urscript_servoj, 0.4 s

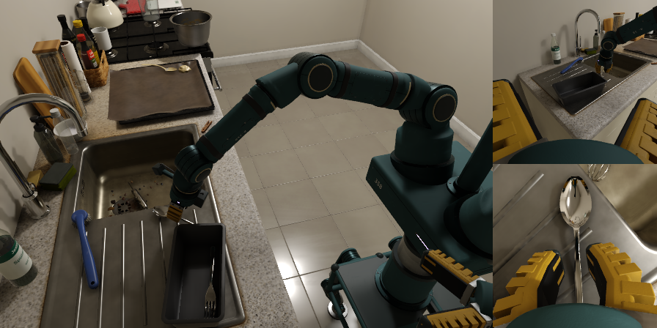R joints -5 64 -1 60 137 -47 62, 758 -164 57, 29 -19 -94, -54 -84 0, 26. L joints 40 0 -2 135 86 71 19, 434 298 317, 77 -64 -7, -64 -74 -21, 87. Torso joints 173. Camera 720 466 772, -17 -71 -68, -97 25 -2
servoj([-0.0816, 1.1147, -0.0247, 1.0551, 2.3945, -0.8256, 1.0761]) # right
rq_move(180) # right
servoj([0.6985, -0.0010, -0.0351, 2.3543, 1.4957, 1.2326, 0.3374]) # left
rq_move(1) # left
set_torso([0.173])

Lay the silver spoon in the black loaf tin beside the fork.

servoj([-0.0876, 1.1636, -0.0503, 1.0146, 2.4058, -0.8428, 1.1760]) # right
rq_move(185) # right
servoj([0.6988, -0.0014, -0.0354, 2.3547, 1.4952, 1.2335, 0.3372]) # left
